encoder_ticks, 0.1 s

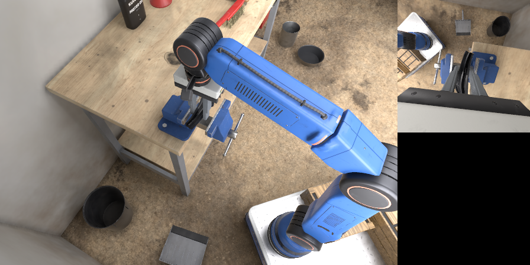R joints 50 1 76 0 103 -94, 610 -467 151, 1 0 -100, 71 -71 1, 33. Camera 723 -46 825, -12 -46 -88, -96 29 -3
2613,2057,2912,2052,3216,974,33

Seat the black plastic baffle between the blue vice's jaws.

2612,2050,2954,2051,3183,974,24
